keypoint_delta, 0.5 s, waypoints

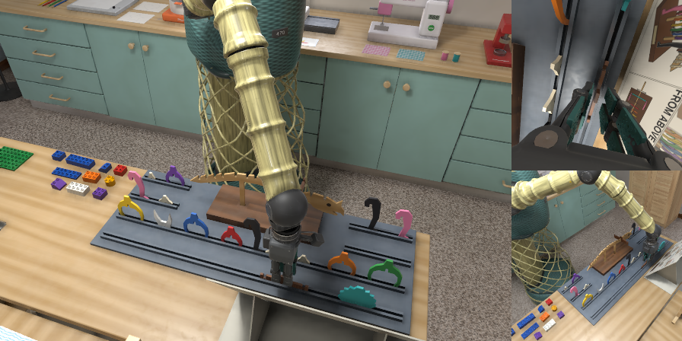R 64 869 618, 1 100 -1, -32 0 -95, 22. Base. Camera 935, 0 66 75, 100 1 0

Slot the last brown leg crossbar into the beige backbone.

R502523500499499501499499501
